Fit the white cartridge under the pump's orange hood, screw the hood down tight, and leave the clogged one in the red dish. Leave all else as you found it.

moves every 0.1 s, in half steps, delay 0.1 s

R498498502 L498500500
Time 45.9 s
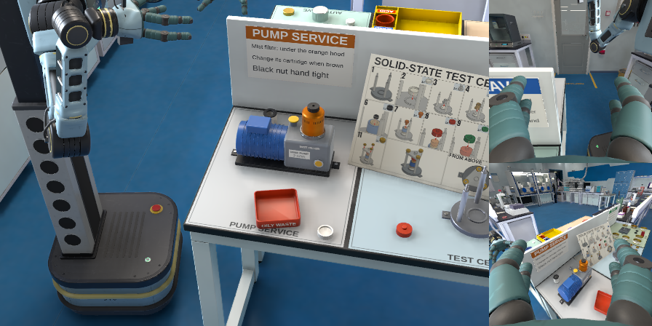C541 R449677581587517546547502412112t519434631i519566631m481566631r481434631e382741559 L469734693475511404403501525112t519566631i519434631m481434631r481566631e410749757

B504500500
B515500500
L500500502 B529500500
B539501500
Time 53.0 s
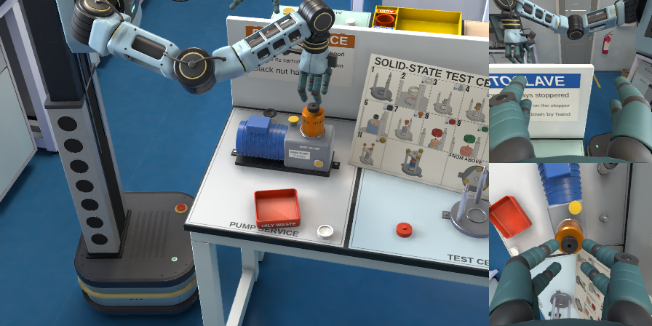C541 R528748601500600500549500587028t519478631i519522631m481522631r481478631e457714581 L492734693475511404403500525112t519566631i519434631m481434631r481566631e432749756

R496518500500540500500t500503500i500497500m500497500r500503500
R496532500t500508498i500489497m500489497r500511497
R496542498t500499501i500501501m500501501r500499501
R496542498r500497501
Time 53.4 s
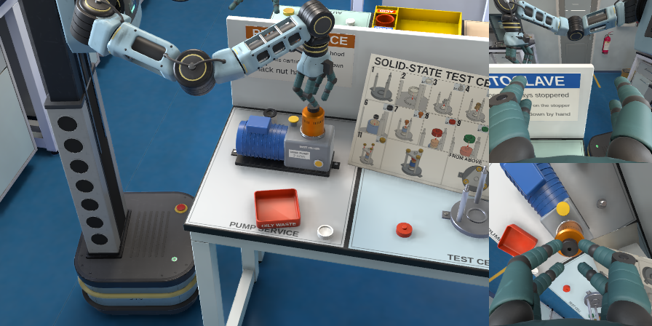C541 R528752601500600500575500566017t519483630i519517630m481517630r481484630e456716581 L492734693475511404403500525112t519566631i519434631m481434631r481566631e432749756

R496532498
R496518500
hold
hold
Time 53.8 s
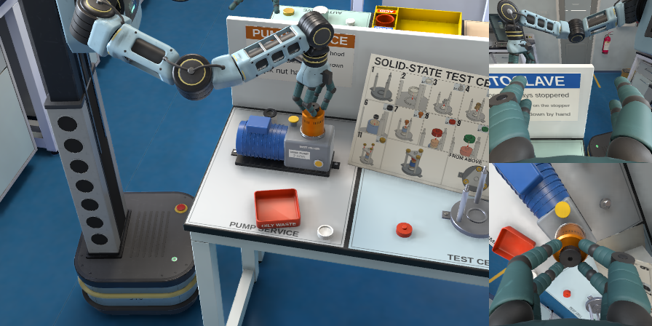C541 R528758601500600500575500566021t519481631i519519631m481519631r481482631e455719581 L492734693475511404403500525112t519566631i519434631m481434631r481566631e432749756

Rt500505500i500495500m500495500r500505500
hold
Rt500506500i500495500m500495500r500505500
Rt500506500i500495500m500495500r500505500
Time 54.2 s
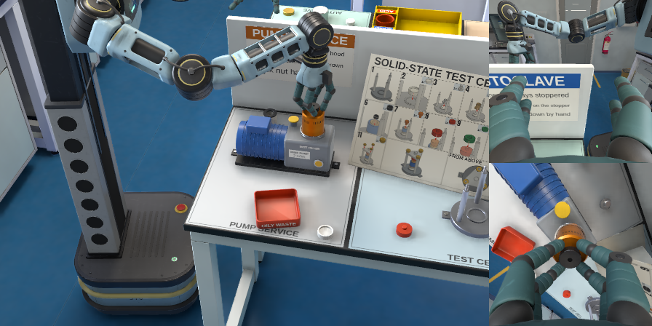C541 R528758601500600500575500566013t519486631i519515631m481515631r481485631e455719581 L492734693475511404403500525112t519566631i519434631m481434631r481566631e432749756

Ri500495500m500495500r500505500
Rt500506498i500491497m500491497r500509497
Rt500511494i500483491m500482491r500518491
Rt500513492i500480489m500479488r500521488
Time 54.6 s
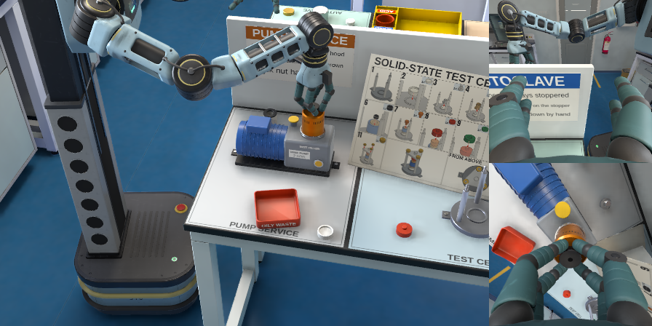C541 R528758601500600500575500566003t519490631i519509630m481511631r481489631e455719581 L492734693475511404403500525112t519566631i519434631m481434631r481566631e432749756

Rt500508496i500488494m500486493r500515493
Rt500510496i500485493m500483492r500518492
Rt500511495i500483491m500482491r500519490
Rr500520490
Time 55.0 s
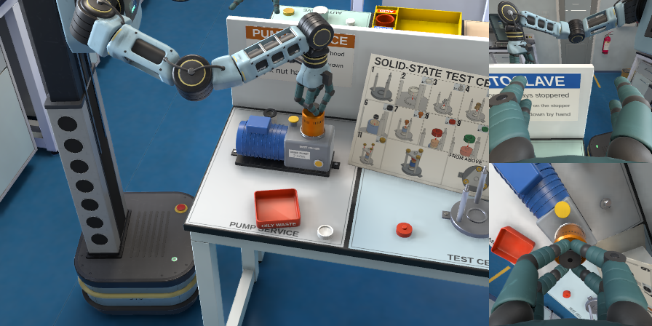C541 R528758601500600500575500566000t519493629i519507629m481508629r481491630e455719581 L492734692475511404403500525112t519566631i519434631m481434631r481566631e432749756

Rr500519490
Rt499509496i500485492m500484492r500518491
Ri500486493m500485493r500517492
Rt499508496m500486493r500516492
Ri500487493
R496494502t499508497i500487494m500487494r500515493
Rt499507497i500488494r500514493
hold
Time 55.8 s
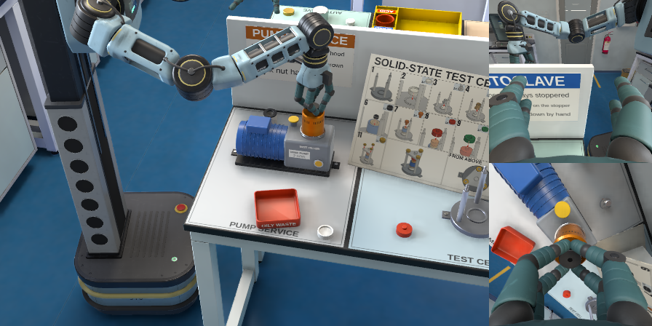C541 R528758601500600500575500566000t519493630i519507629m481508630r481491630e455719581 L492734692475511404403500525112t519566631i519434631m481434631r481566631e432749756

Rt500508496i500487494m500486493r500515493
Rt500509496i500486493m500485492r500516492
Ri500485493m500484492r500517492
R496494500500476500500i500486493m500485493r500516492
R496494500500432500500t499508496m500486493
R496494502500394500500i500487494m500487494r500515493
R496494500500374500500t499507497i500488494m500488494
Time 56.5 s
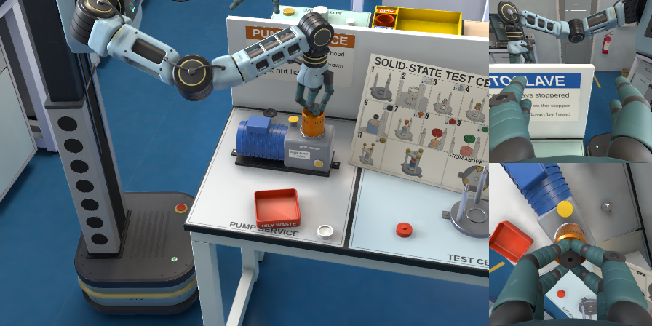C541 R528758601500600500565500576000t519494629i519507630m481508630r481491630e455718580 L492734692475511404403500525112t519566631i519434631m481434631r481566631e432749756

R496494500500368500500i500489495r500514494
R496494500500368500500t499506497m500489495r500513494
R496494502500366500500i500489495
R496494500500366500500t499506498i500490496m500490496r500512495
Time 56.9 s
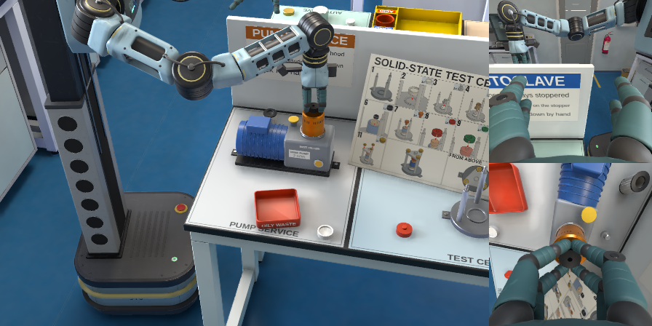C541 R528758601500600500492500600000t519493630i519508630m481508630r481490630e455716579 L492734693476511404403500525112t519566631i519434631m481434631r481566631e432749756

R496494500500366500500
R496496502500366500500t499505498
R496496502502366500500t499504498i500492496m500491496r500510496
R496496502502368500500t499502499i500494498m500494498r500508498
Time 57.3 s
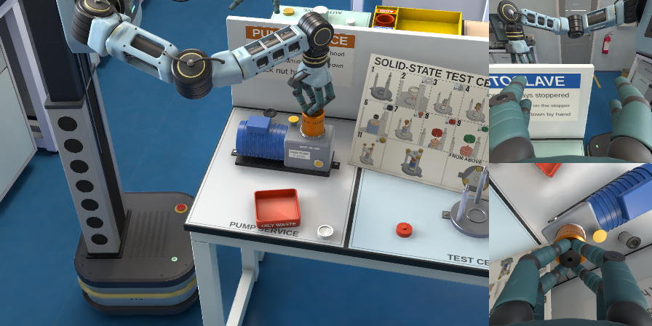C541 R528758601500600500416500553000t519493630i519508630m481508630r481490631e455713577 L492734692475511404403500525112t519566631i519434631m481434631r481566631e432749756

R498496502500368500500t499502499i500496498m500496498r500506498
R498496502500366500500t500501500i500497499m500497499r500505498
R498496502500366500500i500498499m500498499r500504498
R496496502500366500500t499500500i500498500m500498499
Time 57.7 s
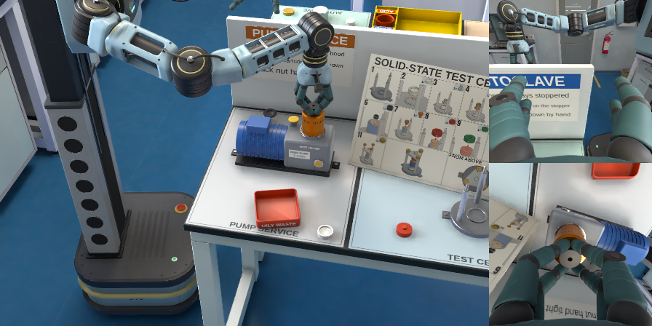C541 R528758601500600500401500485001t519492631i519509631m481509631r481489631e455711576 L492734692475511404403500525112t519566631i519434631m481434631r481566631e432749756

R496496502500366500500t499501500r500503499e500498502
R496496502502366500500i500498499m500498499
R496498502502366500500
R496498502502366500500i500499499m500498499r500503499
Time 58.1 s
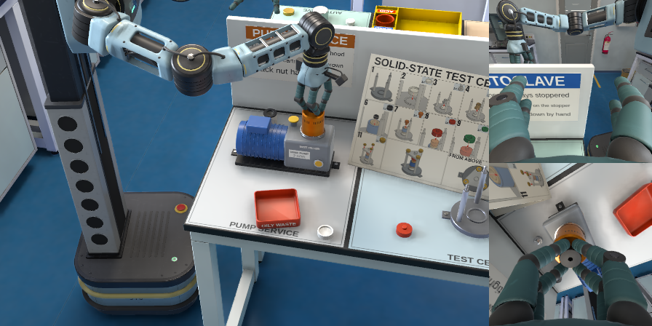C541 R528758601499600500452500412002t519492631i519510631m481511631r481489631e456710576 L492734692475511404403500525112t519566631i519434631m481434631r481566631e432749756

R496498502500366500500
R496496502500366500500r500502499
R496496502500368500500
R496498500502368500500
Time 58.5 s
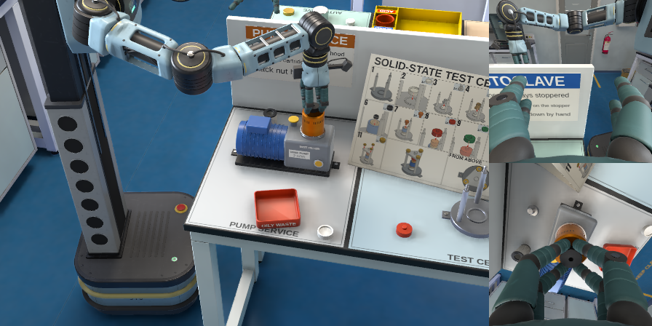C541 R528758601499600499522500402002t519492631i519511631m481511631r481489631e456709576 L492734692476511404403500525112t519566631i519434631m481434631r481566631e432749756

R496498500502366500500
R496498500502366500500t500499500
R496498500500366500500i500499500m500499500r500501500
R496496502500366500500t500495500i500503500m500502500r500497500
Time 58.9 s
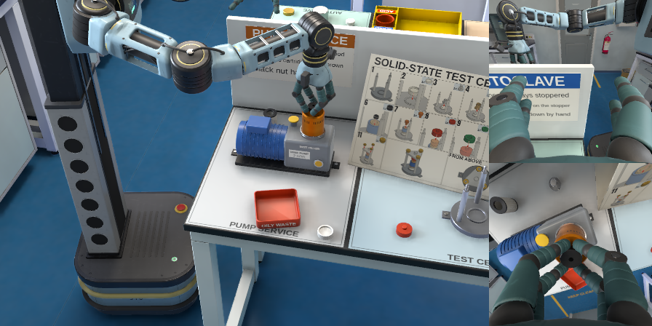C541 R528758601500600500586500449002t519492631i519511631m481511631r481489631e456707575 L492734692475511404403500525112t519566631i519434631m481434631r481566631e432749756

R496496502500390500500t499490500i500507500m500506500r500493500
R496498502500434500500t499490500i500508500m500507500r500492500
Rt500493500i500507500m500507500
Rt500497500i500503500
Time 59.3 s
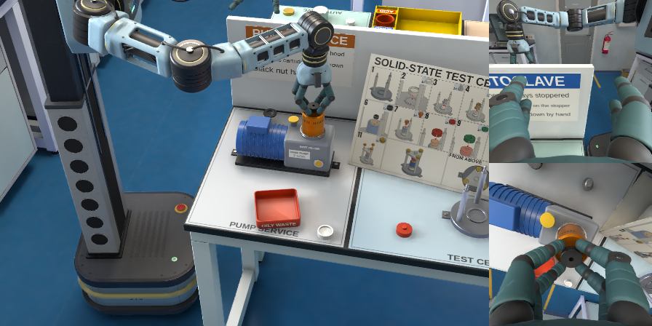C541 R527757601500600500599500515018t518483631i519517631m481517631r481483631e456706574 L492734692475511404403500525112t519566631i519434631m481434631r481566631e432749756

hold
hold
R498498498
R498498498500508500500
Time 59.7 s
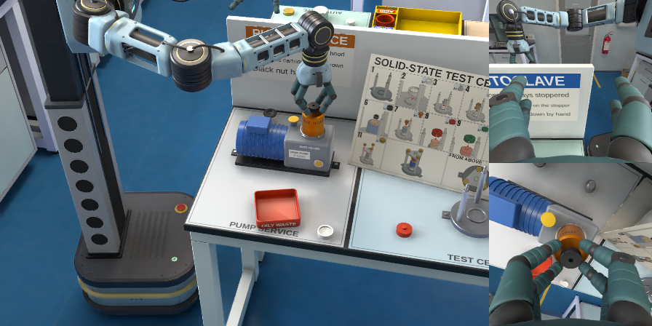C541 R528758601500600500599500516022t518481631i519519631m481520631r481481631e456706575 L492734693476511404403500525112t519566631i519434631m481434631r481566631e432749756

R498498500500546500500m500499500
R498498500500590500500
R496498500500620500500
R496498500500632500500
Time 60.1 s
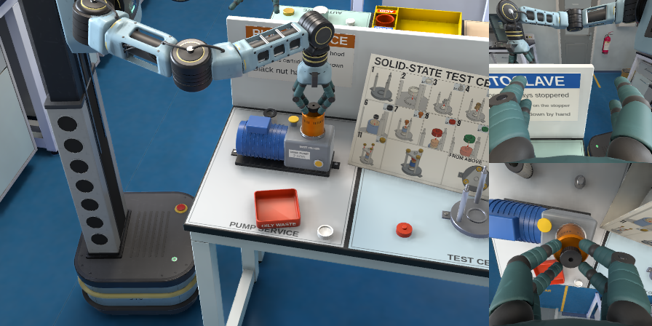C541 R528757601500600500596500473022t518481631i519519631m481519631r481481631e456706575 L492734693475511404403500525112t519566631i519434631m481434631r481566631e432749756

R496500500500634500500
R498500500500634500500
R498498498498634500500e501516510
R498498498498634500500
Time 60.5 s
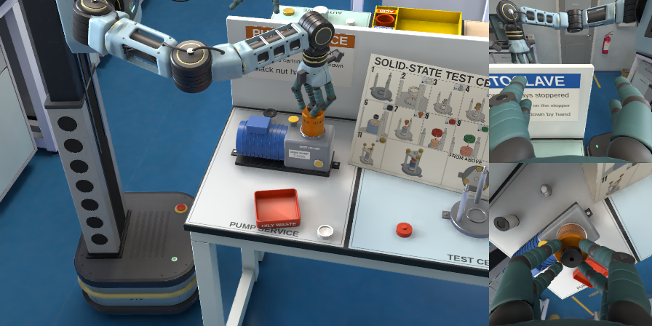C541 R528758601499600500555501416022t518481631i519519631m481519631r481481631e456707575 L492734693475511404403500525112t519566631i519434631m481434631r481566631e432749756

R496498500498636498500
R498498500500636498500
R498498500500636498500
R498500500500634500500
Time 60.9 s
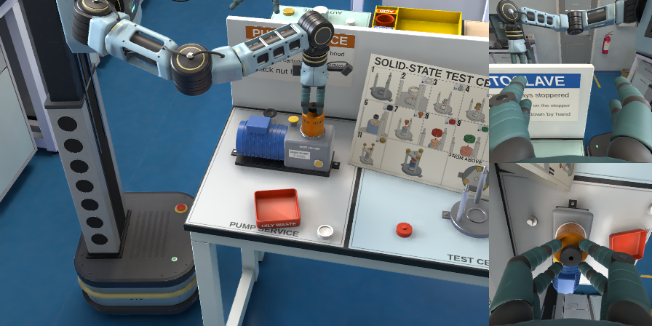C541 R528757601500600500475500403022t518481631i519519631m481519631r481481631e455710576 L492734693475511404403500525112t519566631i519434631m481434631r481566631e432749756

R496498500500634500500
R496498500500634500500
R496498500500634500500
R498500500500636500500
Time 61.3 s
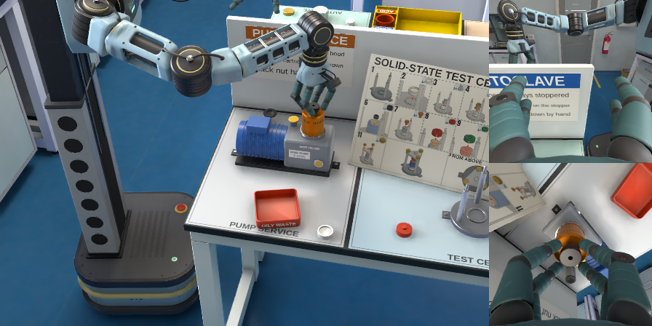C541 R528757601500600500408500462022t518481631i519519631m481519631r481481631e455711576 L492734693475511404403500525112t519566631i519434631m481434631r481566631e432749756

R498500500500636500500
R498498500500636500500
R498498500500634500500
R498498500500634500500
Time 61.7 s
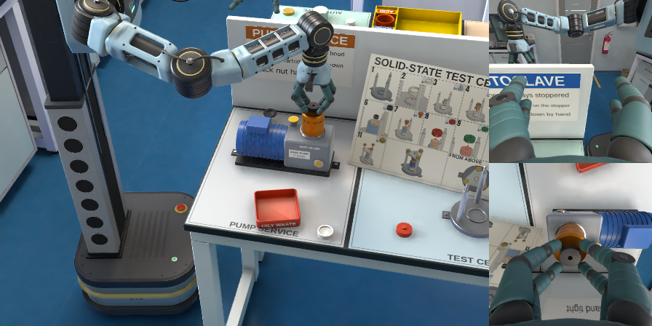C541 R528757601500600500406500533022t518481631i519519631m481519631r481481631e455713577 L492734693475511404403500525112t519566631i519434631m481434631r481566631e432749756

R498500498500634502500
R496498500500634502500
R496498500500636500500
R496498500498636500500
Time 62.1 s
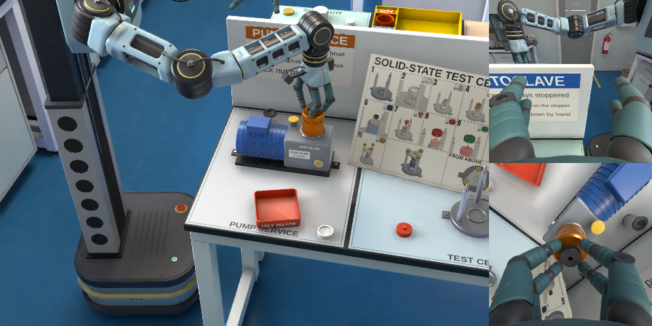C541 R528757601500600500460500592022t518481631i519519631m481519631r481481631e455714578 L492734693475511404403500525112t519566631i519434631m481434631r481566631e432749756

R498500500500634500500e503516516
R498500500500634500500t500505500i500495500m500494500r500506500
R498500500500634500500
R498498500500628500500t500505500i500495500m500494500r500506500
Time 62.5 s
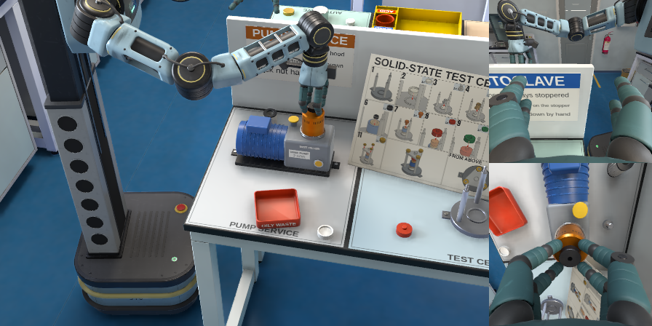C541 R528757601500600500541500591017t518483631i519517631m481516631r481483631e455717579 L492734693475511404403500525112t519566631i519434631m481434631r481566631e432749756

R496498498500590500500t500505500i500495500m500495500r500506500
Rt500505500i500495500m500496500
Rt500504499i500494498m500493498r500507498
Rt500507497i500488495m500486494r500513494
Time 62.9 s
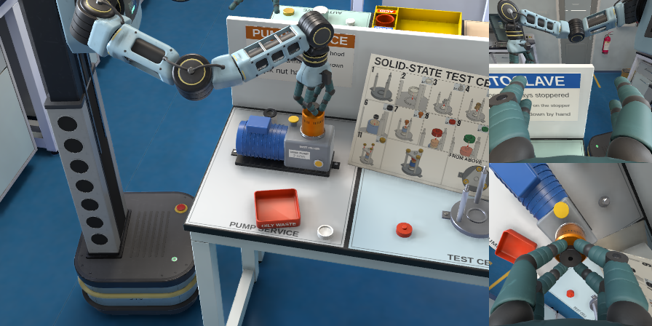C541 R528757601500600500579500561007t518489631i519512631m481512632r481489632e455718580 L492734693475511404403500525112t519566631i519434631m481434631r481566631e432749756

Rt500509496i500485493m500483492r500516492
R498498500500492500500t500507496i500487494m500485493r500513493
R496496500500454500500t500509496i500486493m500484492r500515493
R496496500500412500500r500515493
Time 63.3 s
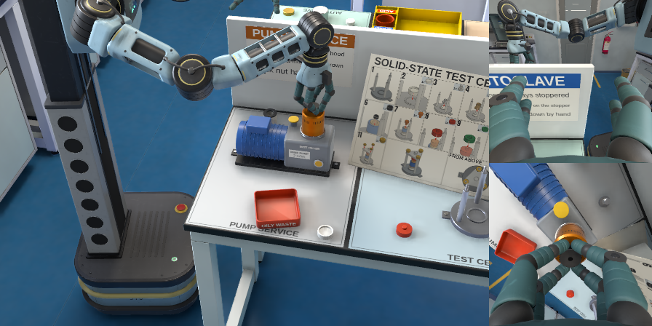C541 R528758601500600500577500564001t519491630i519509630m481508630r481492630e455718580 L492734693475511404403500525112t519566631i519434631m481434631r481566631e432749756

R496496500500380500500
R496496500500368500500t499509496i500484492m500482491r500517491
R496496500500366500500t499511495i500482491m500480490r500519490
R496496500500366500500t499512494i500480489m500478488r500521488
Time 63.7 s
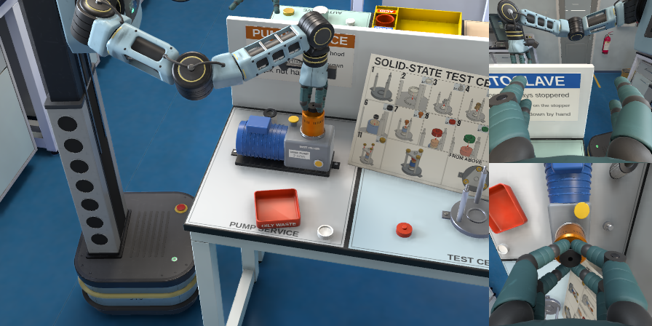C541 R528758601500600500507500600000t519492629i519507629m481507630r481492630e455716579 L492734693475511404403500525112t519566631i519434631m481434631r481566631e432749756

R496496500500366500500
R496496500500364500500i500482490m500480489r500520489
R496496500502364500500t499511495m500481490r500519490
R496496500502364500500
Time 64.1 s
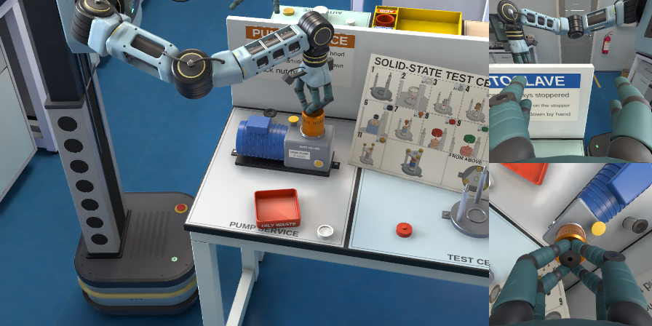C541 R528758601500600500439500579000t519493629i519507629m481507630r481493630e455714577 L492734693475511404403500525112t519566631i519434631m481434631r481566631e432749756

R498496500500366500500t499510495i500483491m500482490
R498496500500366500500
R498496500500366500500t499509496i500484492m500483491r500517491
R498496500500364498500
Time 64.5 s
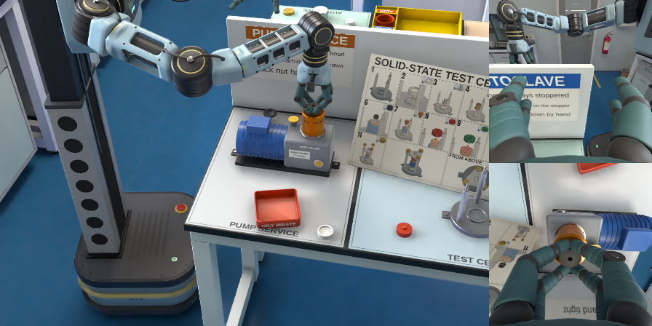C541 R528758601499600500400499509000t519493629i519507629m481507630r481493630e455712577 L492734693475511404403500525112t519566631i519434631m481434631r481566631e432749756

R498496500500364498500i500485492e502496502
R498496500500364500500
R498496500500366500500
R498496500502366500500m500484491r500516492
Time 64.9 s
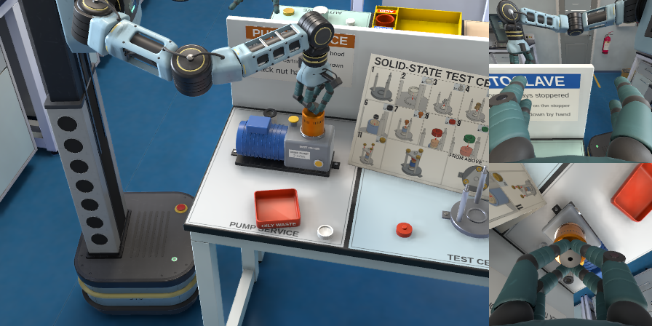C541 R528758601500600500426499433000t519493629i519507630m481507630r481493630e455711576 L492734693475511404403501525112t519566631i519434631m481434631r481566631e432749756

R498496500502366500500t499508496i500486493m500484492
R496496500502364500500
R496496500500364500500
R496496502500364500500m500484492r500516492
